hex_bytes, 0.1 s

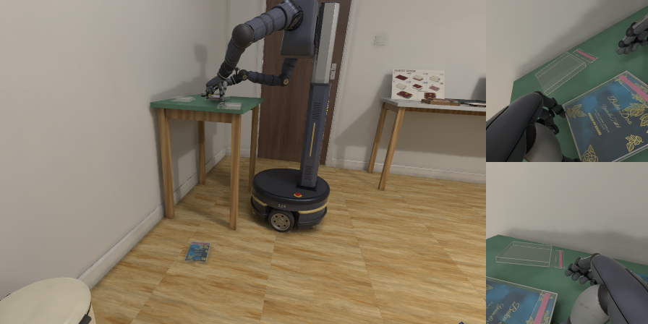R -176 131 1703, -43 81 -40, -89 -31 33, 77, tips 12 1 124, 21 93 126, 4 93 125, -12 94 121, -28 94 108. L -169 143 1534, 2 98 20, 98 2 -21, 45, tips 13 -6 125, 14 -88 126, 6 -44 74, -10 -40 66, -21 -39 60. Base. Camera 956, 1 34 94, 100 -4 0

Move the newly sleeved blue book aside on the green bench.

7C78CB81E8258167C53298178017F88008008008008008008008008008008008008507658148108097C1AEC7F07998017FF8678018008007E58008007E67FD8017E5800800800
